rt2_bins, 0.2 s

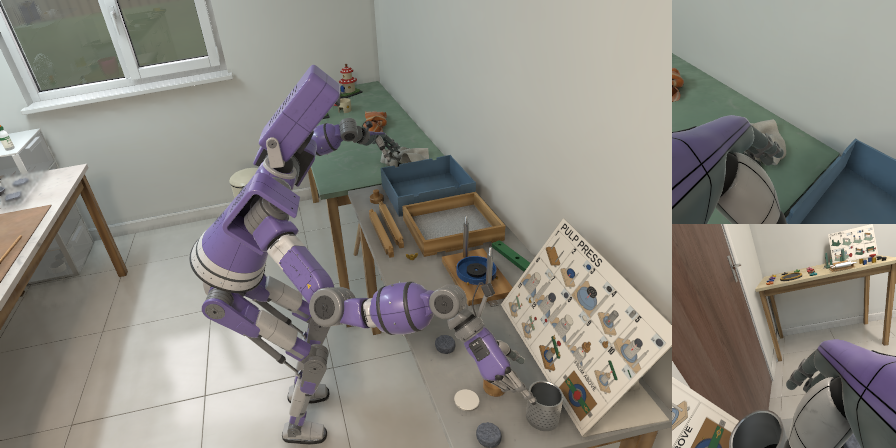R 662 -616 126, 70 -3 -71, -5 -100 -1, 60, tips 15 -4 124, 15 98 126, 6 43 74, -10 40 66. L 455 519 142, 60 -22 -77, -34 -94 0, 96, tips 15 12 123, 21 -106 124, 4 -106 125, -13 -107 122. Base. Camera 396 -1320 998, -10 84 -54, 99 4 -12

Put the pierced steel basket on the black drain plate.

0 128 126 128 129 128 127 96 128 128 128 128 128 128 128 128 128 128 128 128 128 128 128 128 128 128 0 128 128 128 128 128 128 128 128 128 128 128 128 128 128 128
